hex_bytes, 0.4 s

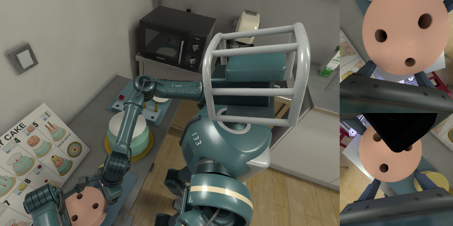R -175 727 232, -31 93 -19, -58 -3 81, 91. L -280 735 158, -2 100 0, 58 1 -82, 91. Base. Camera 1642, 8 73 68, 99 -10 0

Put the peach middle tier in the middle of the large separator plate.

7349B553886C8027202FC9CE6C65A37FD80270F2E9800800800
